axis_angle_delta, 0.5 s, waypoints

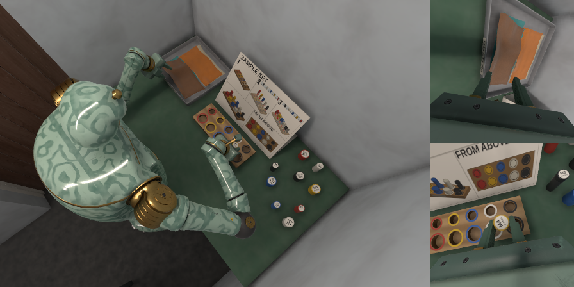R 447 -189 107, 56 -4 -83, -5 -100 1, 29. L 445 313 140, 52 -3 -85, 85 -8 52, 45. Base. Camera 149 -416 1164, 21 26 -94, 76 -66 -1

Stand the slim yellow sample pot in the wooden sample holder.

right position: 5.0 13.1 -0.2; rotation: 0.08 -0.04 1.00 6.1; gripper: 2.6
left position: 0.0 0.0 0.0
base: 0.0 0.0 0.0
